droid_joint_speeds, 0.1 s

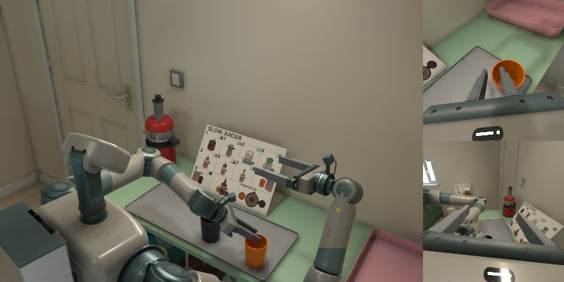R joints 56 26 -8 94 -65 86 -26, 616 -135 405, -3 100 -7, 99 2 -14, 128. L joints 80 19 -93 121 -148 72 74, 604 -100 101, 62 -44 -65, -58 -81 0, 33. Torso joints 596. Camera -309 -742 1057, 65 61 -46, 69 -73 1

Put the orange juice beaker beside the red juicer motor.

[0.00, 0.00, 0.00, 0.00, 0.00, 0.00, 0.00, 0.00, -0.01, 0.01, 0.00, -0.01, -0.01, -0.02, -0.01, 0.74, 0.000]
